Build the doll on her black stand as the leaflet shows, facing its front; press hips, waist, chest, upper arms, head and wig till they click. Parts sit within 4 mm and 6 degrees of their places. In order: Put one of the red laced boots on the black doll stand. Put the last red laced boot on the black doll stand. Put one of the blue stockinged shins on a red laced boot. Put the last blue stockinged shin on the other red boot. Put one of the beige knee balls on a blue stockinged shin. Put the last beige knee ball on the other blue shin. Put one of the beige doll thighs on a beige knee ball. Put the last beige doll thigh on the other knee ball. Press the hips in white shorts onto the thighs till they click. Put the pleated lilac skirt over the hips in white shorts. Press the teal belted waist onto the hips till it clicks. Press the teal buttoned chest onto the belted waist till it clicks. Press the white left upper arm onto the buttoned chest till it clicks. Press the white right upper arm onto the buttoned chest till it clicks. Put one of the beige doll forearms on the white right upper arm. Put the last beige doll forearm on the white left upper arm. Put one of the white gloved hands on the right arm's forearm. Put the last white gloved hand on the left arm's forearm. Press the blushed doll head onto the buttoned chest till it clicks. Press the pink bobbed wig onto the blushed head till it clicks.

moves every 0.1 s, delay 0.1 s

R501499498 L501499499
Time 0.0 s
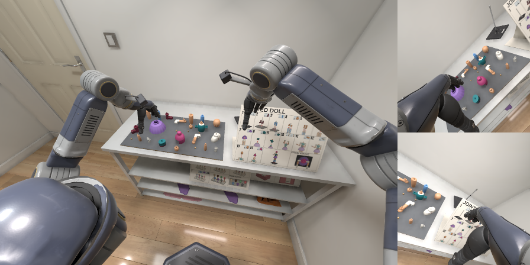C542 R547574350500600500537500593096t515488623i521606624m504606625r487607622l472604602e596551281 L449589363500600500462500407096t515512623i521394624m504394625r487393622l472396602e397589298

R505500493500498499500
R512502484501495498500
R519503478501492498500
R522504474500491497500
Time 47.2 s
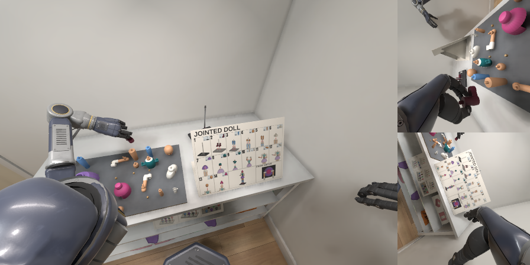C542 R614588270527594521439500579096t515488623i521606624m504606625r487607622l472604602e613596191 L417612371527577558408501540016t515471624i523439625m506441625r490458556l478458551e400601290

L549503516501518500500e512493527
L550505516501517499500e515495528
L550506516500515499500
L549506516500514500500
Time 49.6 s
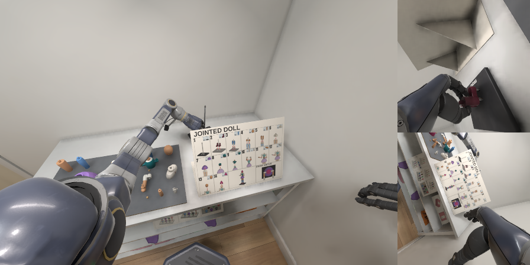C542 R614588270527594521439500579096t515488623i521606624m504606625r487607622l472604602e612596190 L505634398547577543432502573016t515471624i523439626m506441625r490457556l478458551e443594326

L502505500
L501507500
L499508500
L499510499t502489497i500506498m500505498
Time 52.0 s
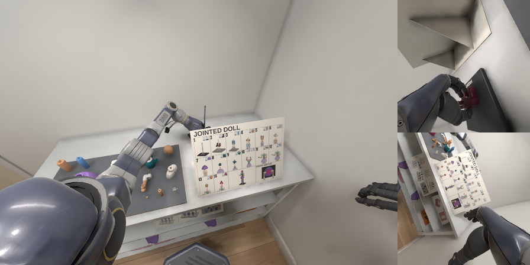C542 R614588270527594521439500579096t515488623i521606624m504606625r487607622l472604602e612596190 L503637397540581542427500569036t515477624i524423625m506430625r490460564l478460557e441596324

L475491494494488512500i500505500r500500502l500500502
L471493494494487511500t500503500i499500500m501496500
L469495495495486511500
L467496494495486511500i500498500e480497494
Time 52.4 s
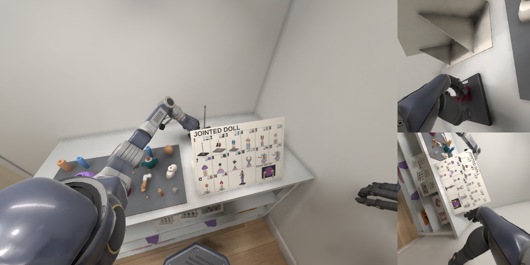C542 R614588270527594521439500579096t515488623i521606624m504606625r487607622l472604602e612596190 L491634395517590541416491554036t515478624i524427625m506428626r490460566l478461559e433596322

L466496494496485510500e480496494
L466497494497484509500
L466498494497484509500
L466498493498484509500
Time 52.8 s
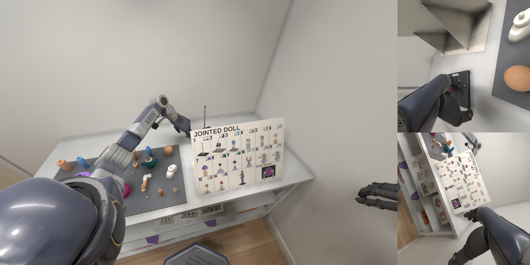C542 R614588270527594521439500579096t515488623i521606624m504606625r487607622l472604602e612596190 L475633393493593537408480534039t515480624i524426625m507425626r490460566l478461560e424596318

L467497492499484508500
L468497492499483508500
L469497491499483507500
L470497490500483506500
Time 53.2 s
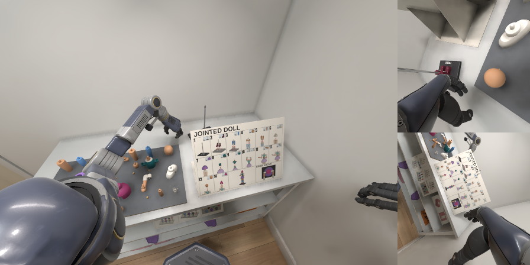C542 R614588270527594521439500579096t515488623i521606624m504606625r487607622l472604602e612596190 L460632390473591531406469510039t515480624i524426625m507425626r490460566l478461560e417597313

L472496489502483506500e484502487
L475496488502483506500
L478496487502482505500
L480496487503482504500
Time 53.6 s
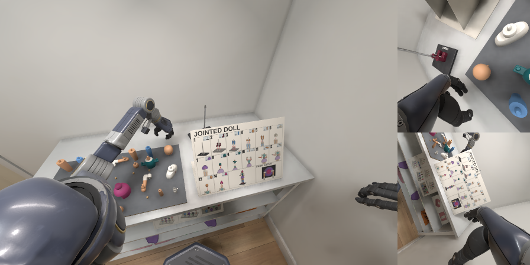C542 R614588270527594521439500579096t515488623i521606624m504606625r487607622l472604602e613596191 L447630385458588524409461484039t515480624i524426625m507425626r490460566l478461560e411599307

L482495486504482503500
L485495486505482502500
L488494486506483501500
L490494485506483501500
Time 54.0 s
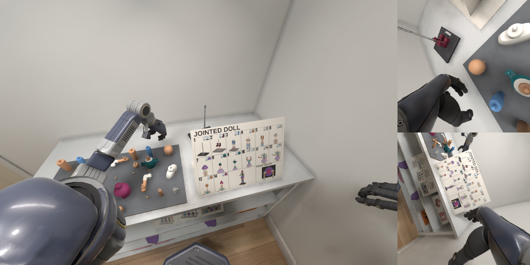C542 R614588270527594521439500579096t515488623i521606624m504606625r487607622l472604602e613596191 L439628379449585517419460457039t515480624i524426625m507425626r490460566l478461560e408603300

L492495484507483500500
L494495485507483499500e498509485
L496494485508483498500
L497494486508484498500
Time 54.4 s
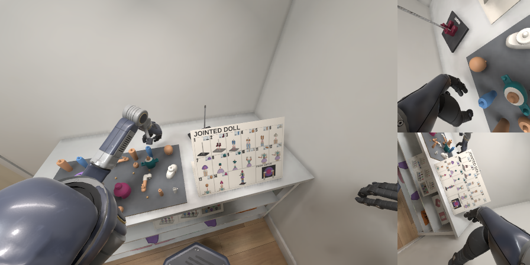C542 R614588270527594521439500579096t515488623i521606624m504606625r487607622l472604602e613596191 L436626372446584512433467433039t515480624i524426625m507425626r490460566l478461560e407608293

L499495487509485497500
L499495487509485496500
L500496488509485495500
L499497490510486495500
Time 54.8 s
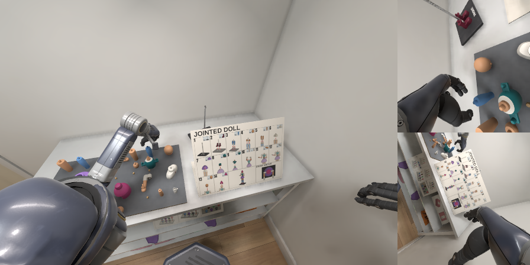C542 R614589270527594521439500579096t515488623i521606624m504606625r487607622l472604602e613596191 L435624367449585511450481416039t515480624i524426625m507425626r490460566l478461560e410615286

L499498492509488495500
L499498494508490495500
L499500497506493495500
L499501498505495496500
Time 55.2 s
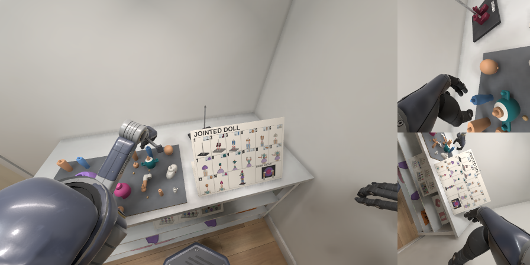C542 R614589270527594521439500579096t515488623i521606624m504606625r487607622l472604602e613596191 L435623364454588514465496407039t515480624i524426625m507425626r490460566l478461560e414621280

L500500499503497498500
hold
L499500499
hold
